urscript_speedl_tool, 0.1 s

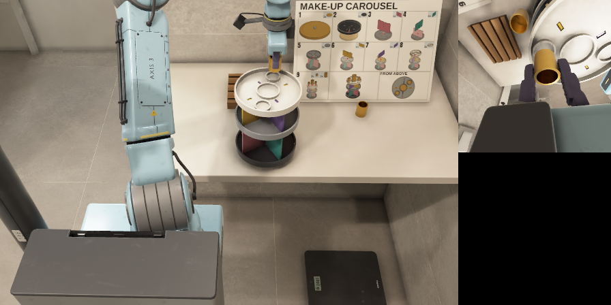R 98 725 973, 1 100 -1, -3 -1 -100, 31. Camera 996, -2 75 66, 100 3 0

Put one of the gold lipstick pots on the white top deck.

speedl(in_tool([-0.007, 0.005, 0.002, 0.00, 0.00, 0.00]), a=5)
rq_move(255)
